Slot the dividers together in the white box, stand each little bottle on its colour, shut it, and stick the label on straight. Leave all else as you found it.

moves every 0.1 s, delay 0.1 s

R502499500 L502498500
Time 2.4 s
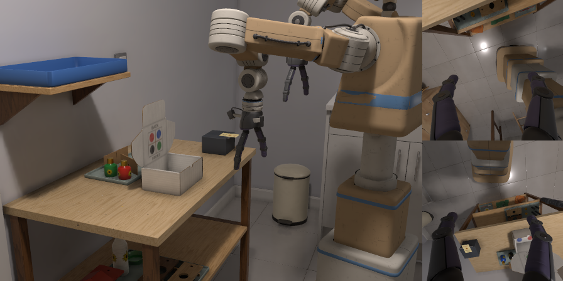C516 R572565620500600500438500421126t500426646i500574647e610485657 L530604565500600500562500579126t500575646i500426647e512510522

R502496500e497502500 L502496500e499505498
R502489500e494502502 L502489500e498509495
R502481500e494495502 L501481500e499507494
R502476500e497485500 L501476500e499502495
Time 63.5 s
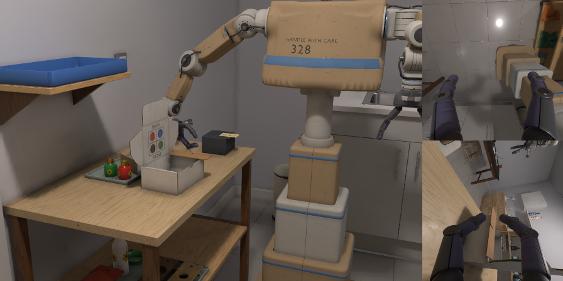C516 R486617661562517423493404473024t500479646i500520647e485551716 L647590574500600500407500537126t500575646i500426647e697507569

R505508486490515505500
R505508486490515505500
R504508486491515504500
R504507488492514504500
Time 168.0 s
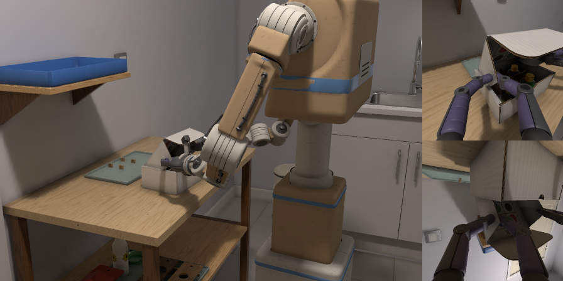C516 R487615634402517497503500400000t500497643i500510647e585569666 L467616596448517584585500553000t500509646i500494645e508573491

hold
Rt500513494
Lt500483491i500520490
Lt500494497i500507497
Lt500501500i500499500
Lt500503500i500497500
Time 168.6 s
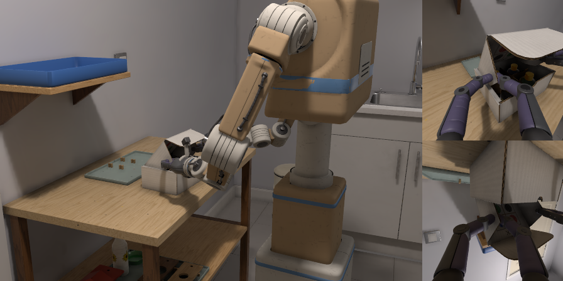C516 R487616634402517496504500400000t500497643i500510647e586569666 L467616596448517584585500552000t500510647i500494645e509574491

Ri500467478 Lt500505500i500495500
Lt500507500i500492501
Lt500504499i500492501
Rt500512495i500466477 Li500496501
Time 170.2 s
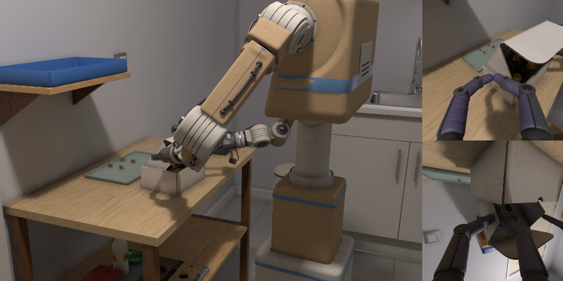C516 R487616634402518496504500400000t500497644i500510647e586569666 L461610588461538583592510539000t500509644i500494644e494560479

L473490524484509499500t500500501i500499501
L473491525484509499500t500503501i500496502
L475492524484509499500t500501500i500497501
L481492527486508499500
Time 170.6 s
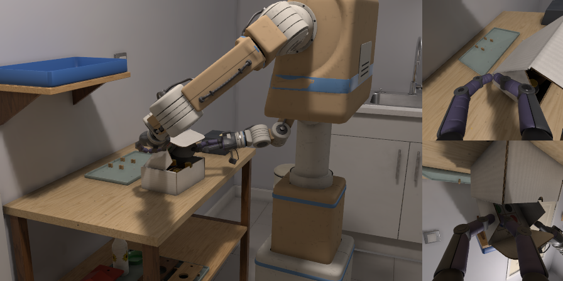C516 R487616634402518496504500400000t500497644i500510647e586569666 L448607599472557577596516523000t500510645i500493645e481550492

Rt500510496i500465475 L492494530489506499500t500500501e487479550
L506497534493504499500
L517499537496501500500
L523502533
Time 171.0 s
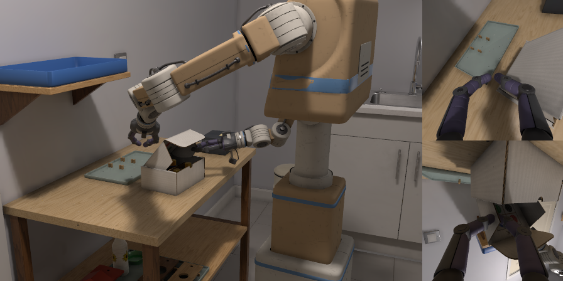C516 R487616634402517496504500400000t500497644i500510647e586569666 L444605612480570569598518510004t500511646i500490646e475542512

L522503527
L518504518500500500500
L514504509
L510503504
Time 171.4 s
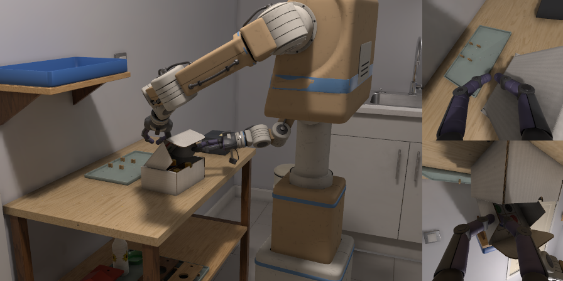C516 R487616634402517496504500400000t500497644i500510647e586569666 L453607625480571568598518510004t500511646i500490646e479544523

Rt500508497i500472482 L507502502
Rt500503499i500490495 L505501500
Rt500499500i500501500 Lt500501500
Rt500496500i500503500
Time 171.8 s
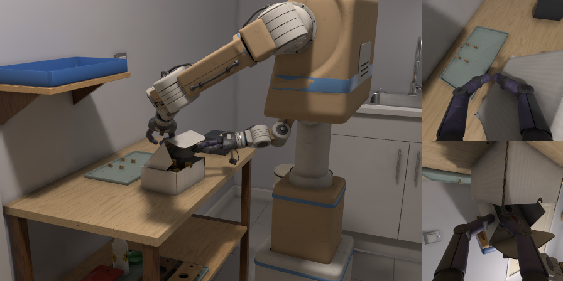C516 R487617634402518496504500400000t500497644i500511647e586569666 L456608626480571568598518510003t500509646i500490646e480545525

Rt500494500i500504499 Lt500502500
Rt500489502i500505499
Rt500488502i500503499 Lt500502500
Rt500490502
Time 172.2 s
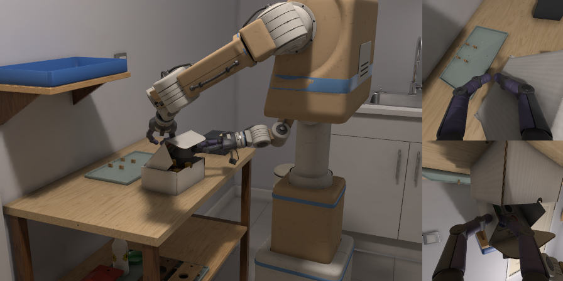C516 R487616634402518496504500400009t500490644i500515647e586569666 L456608626480571568598518510003t500510646i500490646e480545525

Rt500497501
R503499499t500501500
R507499498t500505500i500496500
R514498496t500505500
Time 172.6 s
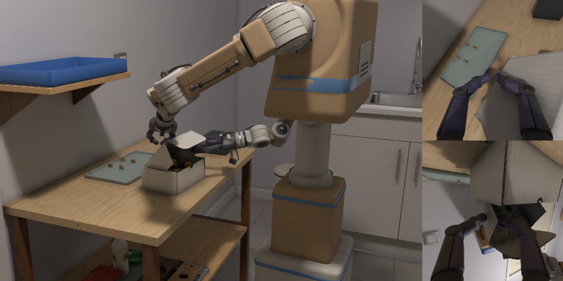C516 R487616633402518496505500400018t500482646i500516646e586569666 L456608626480571568598518510004t500511646i500490646e480545525

R521497492500499500500t500505500i500496500
R528495486501496499500t500502499i500497499
R532493480501492498500t500509496i500488495
R529487476500490497500t500504499i500495499
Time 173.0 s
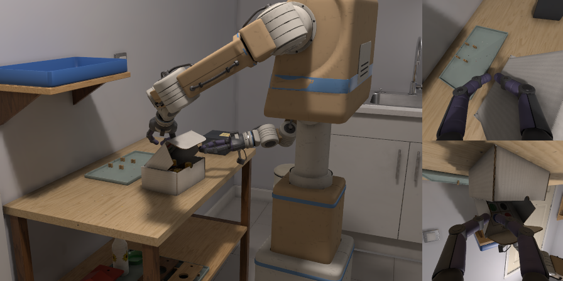C516 R496616630402519493507500400008t500488646i500512646e591569668 L456609626480571568598518510004t500511646i500490646e480546525

R522480474500489496500t500509497i500488495
R511471475501491495500t500496502i500505502e495485518
R500464478501494495500t500499501i500500501e488485515
R489464481501497496500t500497501i500504502e483489508
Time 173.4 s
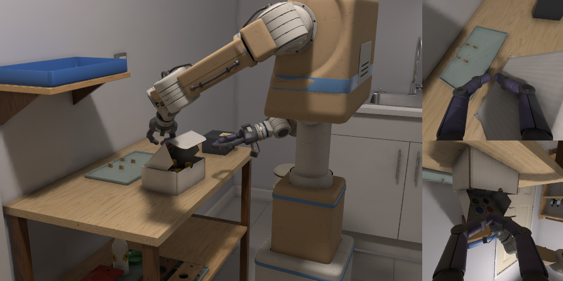C516 R505608619405526480521500402000t500492644i500506644e594564675 L456609626480571568598518510004t500511646i500490646e480546525

R482470484501499497500t500499501
R476480488501501498500i500502501
R473490492500502499500
R478496495500502500500
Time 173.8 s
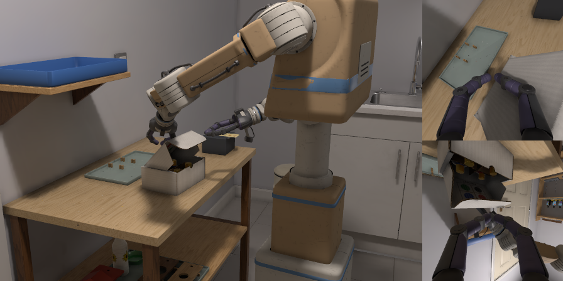C516 R498596613407531478523500403004t500490646i500510646e586561676 L456609626480571568598518510004t500511646i500490646e480545525

R486498497500502500500
R494499498
R499499498
Lt500499500
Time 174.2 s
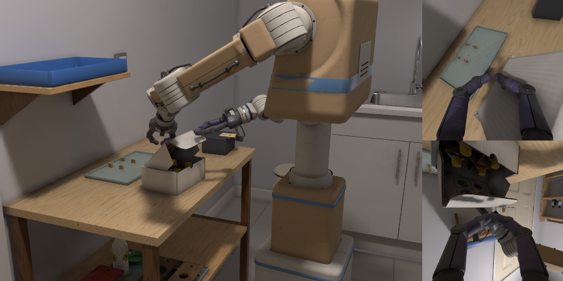C516 R490595612407531481520500402004t500490646i500510646e581562673 L456609626480571568598518510004t500511646i500490646e480546525

hold
hold
R501502499
R500506498 L501499498500501501500
R500510498500501501500 L502499498
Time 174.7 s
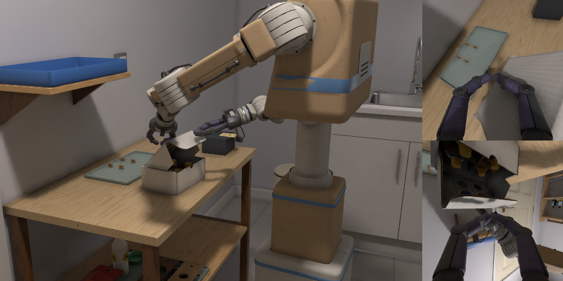C516 R490596611407531481520500402004t500490646i500510646e581562673 L456609626480571568598518510003t500510646i500490646e480546525

R500513497500502501500 L502499497500501500500t500501501
R500514497500501503500 L503499497
R500515499499501505500 L504500497501501500500
R500514500499500507500 L505500497e499499499
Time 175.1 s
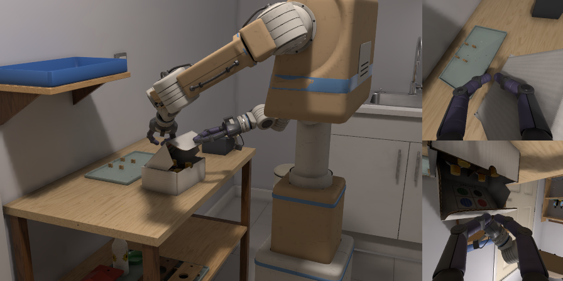C516 R490602611406529482519500402004t500490646i500510646e581565669 L456609626481571568598518509004t500510647i500490646e480546524

R499515500499500508500 L505500497t500501500
R498515501498500509500 L504501497
R498515502498500509500 L504501497
R497515502499500507500 L504501497t500501499
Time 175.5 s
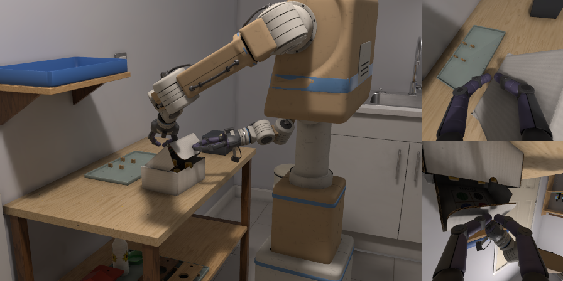C516 R489609611403515482519500402003t500490646i500510646e583570663 L458610625481571568598518508004t500511647i500490646e480546523

R496514502499501506500t500498500 L504501498
R496513502499500505500 L504502498
R496512503500500503500 L505502497
R496510503 L505502497
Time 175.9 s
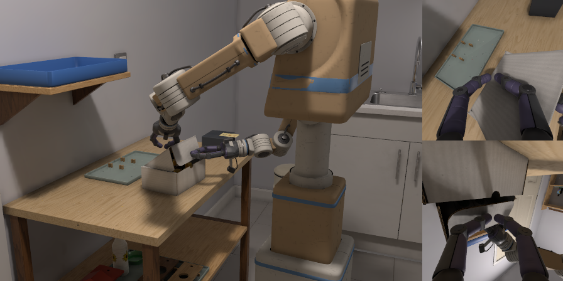C516 R487615612402506481519500402003t500491645i500510646e583574654 L460611624481570568598518508004t500511646i500490646e480547522

R496507502t500497501 L504501498t500500501
R498503501 L503500498
Rt500497502
Rt500497502 L501499499
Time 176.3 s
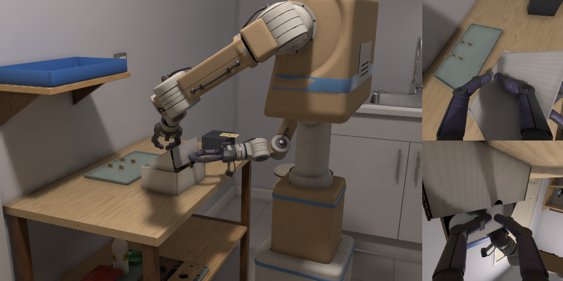C516 R486618613402506482518500402003t500490645i500510646e583575651 L461612623481571568598518508004t500511646i500490646e480548521

hold
hold
R500500499t500497501 L502500498t500499499
R500501498 L503502496
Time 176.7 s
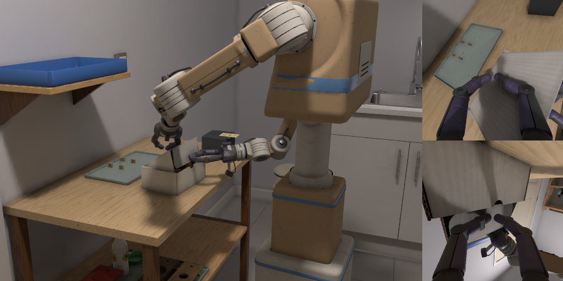C516 R486618613402506482518500402004t500490646i500510646e583575651 L461612623481571568598518508004t500511646i500490646e480548521

R502502496 L505505494
R504503495 L506507494
R505502496 L506506495
R504500497 L505505496t500501501
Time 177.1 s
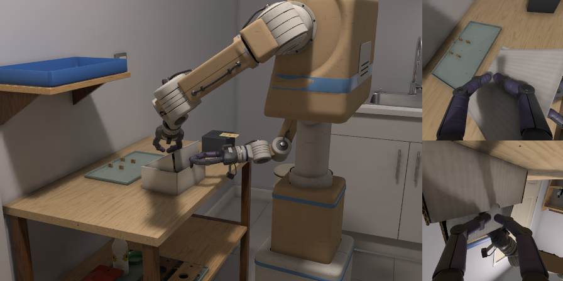C516 R487620612402506482518500402005t500489646i500510646e583576649 L462614622481571568598518509003t500509645i500490646e481549519

Lt500502501
L502501498t500504501
Lt500505502
hold
R501498499 Lt500506502
R505498500 L502501498t500506502
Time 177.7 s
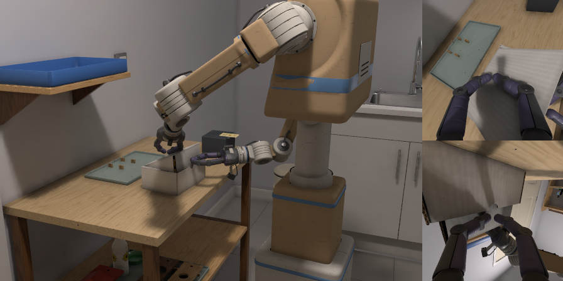C516 R487620612402506482518500402005t500489646i500510646e583576648 L463615621481570569598518509001t500508645i500490646e481550519

R509500501500500498500e500498508 Lt500507502
R511502501501500496500e501497512 Lt500507503
R511504501501500494500t500500501
R507510500502500492500t500502499
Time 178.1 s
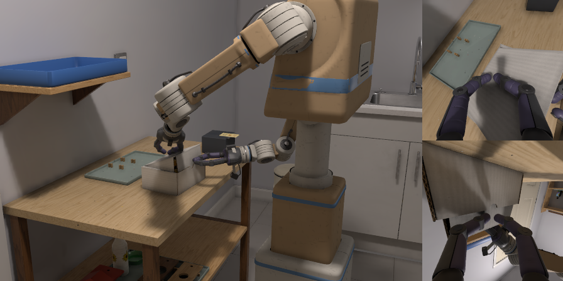C516 R490621612402509482518500402006t500487647i500510646e584575651 L463615621481570569598518509003t500509645i500490646e481550519

R503514501502500490500
R499511501501500492500 L503502498t500506502
R498506501501500495500 L505505497
R499502501 L507508497t500507502
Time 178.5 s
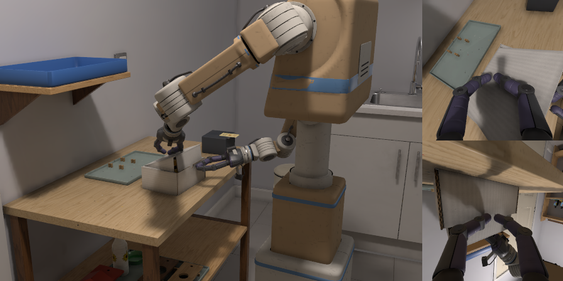C516 R492626612404521482518500402004t500489646i500510646e584574655 L463615621481570569598518509003t500510646i500490646e481550518

L508511496
R500499500 L507512496
Rt500498501 L505511497
L504511497
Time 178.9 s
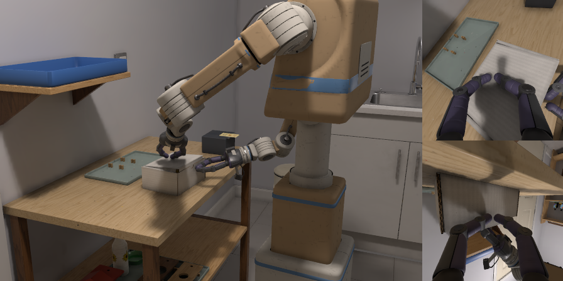C516 R491628613404523482518500402003t500491645i500510646e584574655 L465619620481570569598518509004t500511646i500490646e483553518

R500498500t500490502i500506500 L503510497t500507503
R504496503497500500500t500483501i500511500 Le500499504
R508492507494501500500t500482501
R512489513490503500500t500484501 L500504496497503502500t500510504
